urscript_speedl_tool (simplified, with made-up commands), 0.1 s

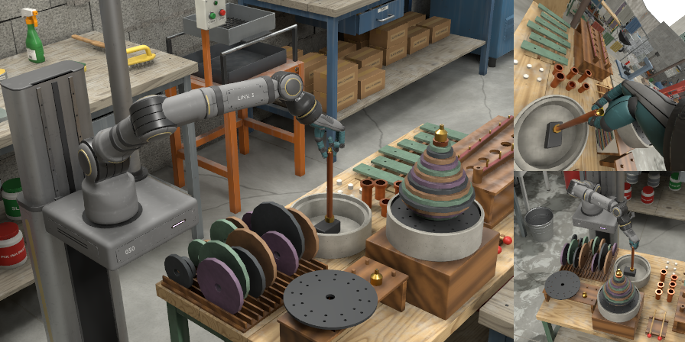R 143 852 1681, 0 100 0, 99 0 15, 4, tips 10 27 105, 16 50 107, 5 38 59. Base. Camera 1089, -2 47 88, 100 4 0

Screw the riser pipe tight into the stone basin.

speedl(in_tool([0.000, 0.000, 0.000, 0.00, 0.00, 0.00]), a=5)
rq_move(223)
set_thumb([-0.023, -0.001, 0.001])
set_index([0.020, 0.002, -0.004])
set_middle([0.000, 0.000, 0.000])
set_base([0.000, 0.000, 0.00])
